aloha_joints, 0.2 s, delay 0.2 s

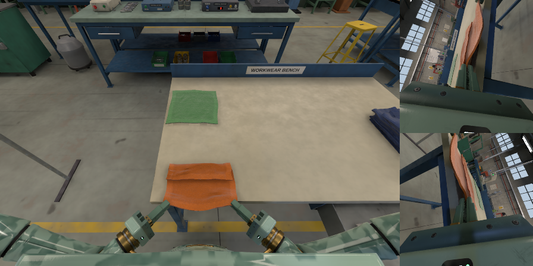R joints 41 48 -125 108 -69 -76 69, 271 -118 844, 72 68 -14, 19 -1 98, 4. L joints 41 48 -125 109 -68 -76 66, 269 114 848, 73 -66 -14, -19 0 -98, 3. Torso joints 387. Base. Head 0 52. Camera 125 0 1418, 62 0 -78, 0 -100 0
[0.713, 0.838, -2.173, 1.908, -1.180, -1.325, 1.152, 0.03, 0.722, 0.842, -2.180, 1.882, -1.213, -1.318, 1.202, 0.03, 0.387, 0.000, 0.000, 0.000, -0.001, 0.899]

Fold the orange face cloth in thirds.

[0.874, 0.951, -2.185, 2.134, -1.000, -1.069, 1.054, 0.00, 0.847, 0.972, -2.143, 2.117, -1.055, -1.009, 1.068, 0.05, 0.387, 0.000, 0.000, 0.000, -0.001, 0.899]
